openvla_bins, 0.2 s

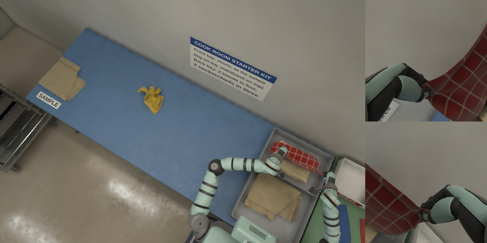R 778 291 1435, 21 2 98, 44 -90 -7, 0, tips 14 39 104, 19 43 106, 4 38 104. L 554 166 1484, 21 3 98, -61 78 11, 0, tips 13 -41 103, 19 -44 106, 3 -39 103. Base. Camera 1707, -2 -34 -94

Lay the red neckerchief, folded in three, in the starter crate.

132 122 131 129 128 128 0 128 128 128 128 128 128 128 128 128 132 122 132 130 129 128 1 128 128 128 128 128 128 128 128 128 128 128 128
